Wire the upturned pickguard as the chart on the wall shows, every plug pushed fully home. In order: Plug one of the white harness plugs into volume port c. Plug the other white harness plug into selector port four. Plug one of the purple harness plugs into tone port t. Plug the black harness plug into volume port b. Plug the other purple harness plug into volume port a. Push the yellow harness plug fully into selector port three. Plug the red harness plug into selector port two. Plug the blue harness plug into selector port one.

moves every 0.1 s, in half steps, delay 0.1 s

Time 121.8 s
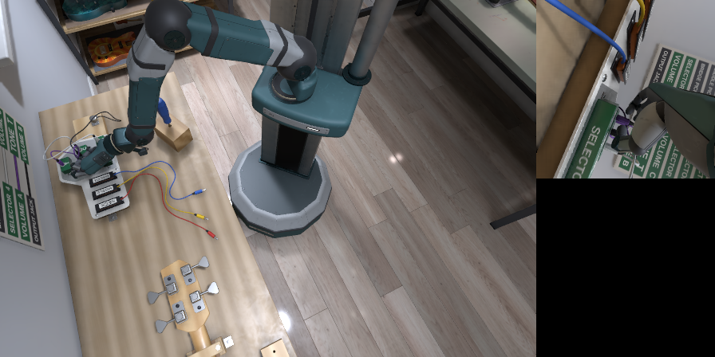C565 R360714362415543531463494407013t517527607i517567607m507543570e453612387

R524490491500498500500
R536486488500496500500t500501500m500500502
R541478485500494500500
R538458488
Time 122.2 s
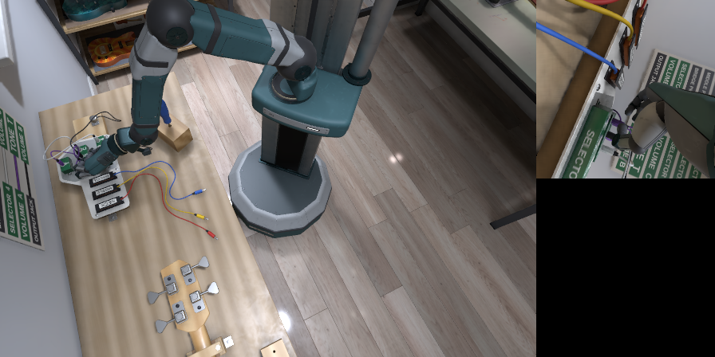C565 R366712360414543529465494407010t517529607i517565608m506543574e456607386

R528436495501498499500
R517420509503500497500
R507412521503502494500
R495416535503506492500
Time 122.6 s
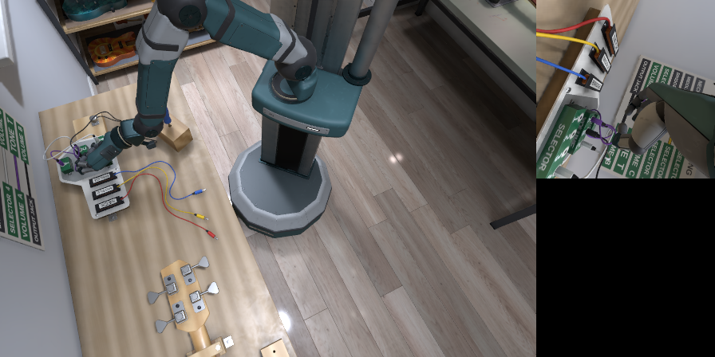C565 R372697360415543529466495406010t517529607i517565608m506543574e467593389

R488424548503508492500
R483440552504510490500
R482454553504510490500
R480464549504510490500
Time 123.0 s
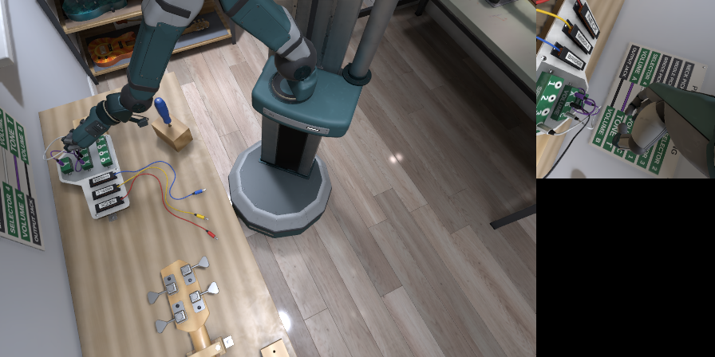C565 R369682370420548535460500408010t517529607i517565608m506543574e476585396

R482472542503508492500
R489484527
R496494510501502499500
hold
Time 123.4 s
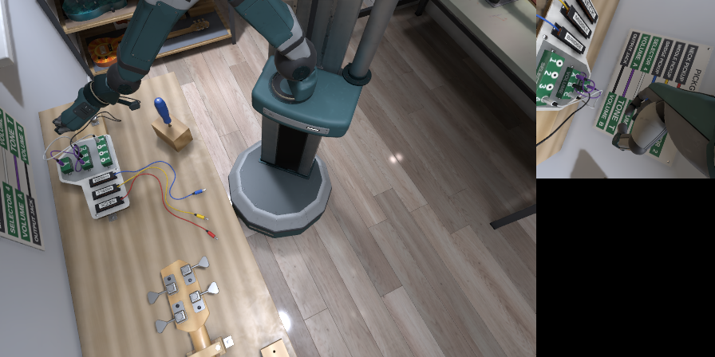C565 R367677377424551540456504410010t517529607i517565608m506543574e477583399

hold
hold
B500500505
B500500514
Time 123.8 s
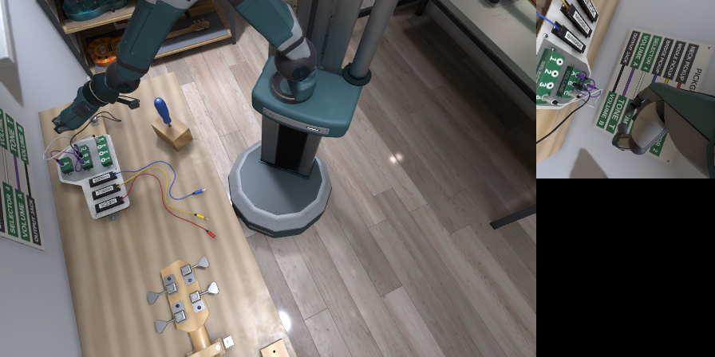C565 R367677377424551539457504410010t517529607i517565608m506543574e478583398

B500500525
R501500499 B500500534
B500500543
B500500551
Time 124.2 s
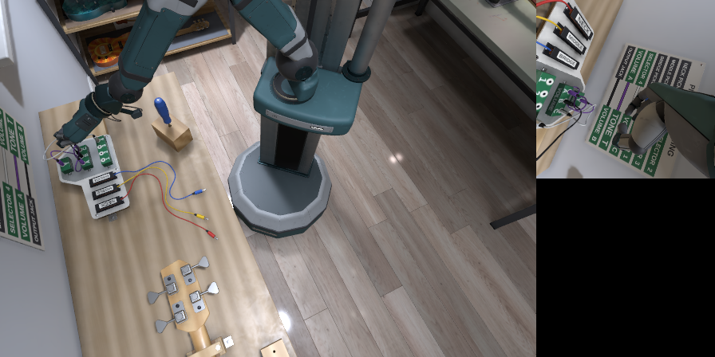C565 R372677361420551532466504406010t517529607i517565608m506543574e480583394

R501500499500500500500 B500500559
B500500565
B500500570
B500500575
